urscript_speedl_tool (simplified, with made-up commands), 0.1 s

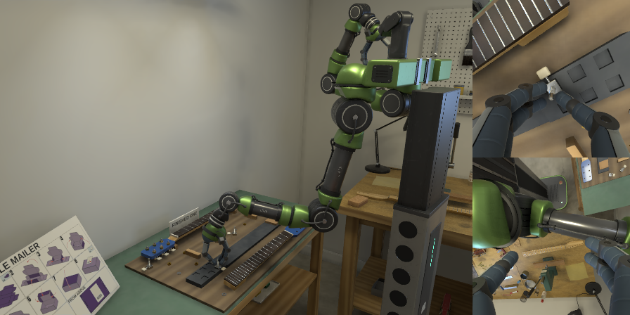R 624 26 1698, 10 98 -15, -72 17 67, 90, tips 0 -54 146, 12 53 147, -12 53 147. L -67 756 1253, 10 99 -1, -94 9 -33, 11, tips 0 14 145, 12 -14 146, -12 -13 146. Base. Camera 1672, 0 27 96, 100 -1 0

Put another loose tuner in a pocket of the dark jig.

right: speedl(in_tool([0.000, 0.000, 0.000, 0.00, 0.00, 0.00]), a=5)
right: rq_move(73)
right: set_thumb([0.000, 0.000, 0.000])
right: set_index([0.000, 0.000, 0.000])
right: set_middle([0.000, 0.000, 0.000])
left: speedl(in_tool([-0.008, -0.012, -0.067, 0.00, 0.00, 0.00]), a=5)
left: rq_move(231)
left: set_thumb([0.000, 0.013, 0.003])
left: set_index([0.000, 0.000, 0.000])
left: set_middle([0.000, -0.011, -0.002])
set_base([0.000, 0.000, 0.00])
